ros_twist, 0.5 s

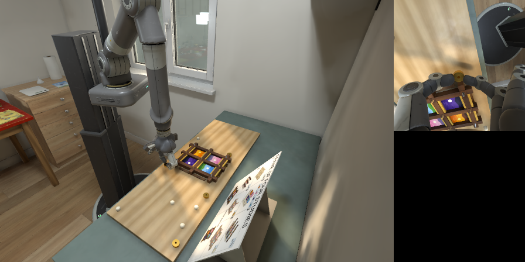R 349 -191 72, 0 -1 -100, -74 67 0, 17, tips 0 -23 158, 30 120 161, 0 18 160, -30 116 164. Base. Camera 622 -885 729, -15 83 -54, 98 19 1

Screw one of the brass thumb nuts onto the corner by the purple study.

twist: {linear: {x: 0.053, y: 0.101, z: 0.023}, angular: {x: 0.00, y: 0.00, z: 0.55}}
gripper: {position: 0.002}
thumb: {thumb_x: 0.000, thumb_y: 0.005, thumb_z: -0.003}
index: {index_x: 0.000, index_y: -0.016, index_z: 0.011}
middle: {middle_x: 0.000, middle_y: -0.011, middle_z: -0.006}
ring: {ring_x: 0.000, ring_y: -0.008, ring_z: 0.006}
cmd_vel: {linear: {x: 0.000, y: 0.000}, angular: {z: 0.000}}
